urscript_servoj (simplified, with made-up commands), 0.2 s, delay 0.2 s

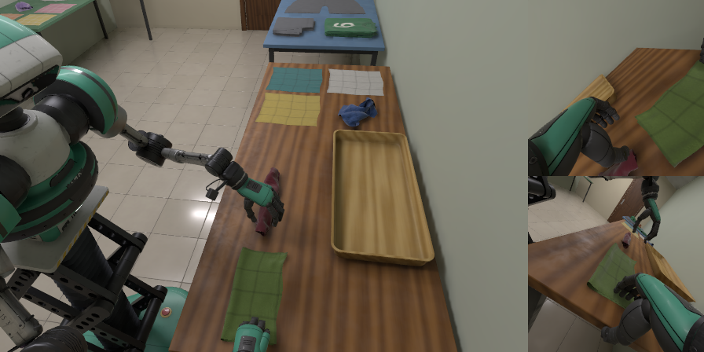R joints 46 28 -40 52 95 -77 -92, 527 -172 789, 0 20 -98, -1 98 20, 65, tips 14 7 124, 21 87 125, 4 87 125, -13 88 122, -27 89 109. L joints 18 28 -23 112 16 -70 23, 520 155 891, 13 -2 -99, -98 17 -14, 50, tips 15 -14 124, 21 -79 125, 4 -79 125, -13 -79 122, -28 -82 109. Torso joints 300. Base. Camera 654 -532 1680, -14 74 -66, 99 15 -3
right: servoj([0.8016, 0.4931, -0.6991, 0.9038, 1.6597, -1.3398, -1.6136])
right: rq_move(81)
right: set_thumb([0.014, 0.007, 0.124])
right: set_index([0.021, 0.087, 0.125])
right: set_middle([0.004, 0.087, 0.125])
right: set_ring([-0.013, 0.088, 0.122])
right: set_little([-0.027, 0.089, 0.109])
left: servoj([0.3162, 0.4845, -0.4051, 1.9595, 0.2868, -1.2214, 0.3947])
left: rq_move(122)
left: set_thumb([0.015, -0.014, 0.124])
left: set_index([0.021, -0.079, 0.125])
left: set_middle([0.004, -0.079, 0.125])
left: set_ring([-0.013, -0.079, 0.122])
left: set_little([-0.028, -0.082, 0.109])
set_torso([0.300])
set_base([0.000, 0.000, 0.0000])

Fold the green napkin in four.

right: servoj([0.8048, 0.4826, -0.7000, 0.8799, 1.6573, -1.3376, -1.6283])
right: set_thumb([0.015, 0.007, 0.124])
right: set_middle([0.004, 0.088, 0.125])
right: set_little([-0.027, 0.090, 0.109])
left: servoj([0.3178, 0.4837, -0.4056, 1.9569, 0.2873, -1.2210, 0.3941])
left: rq_move(121)
left: set_thumb([0.015, -0.015, 0.124])
set_base([0.000, 0.000, 0.0001])
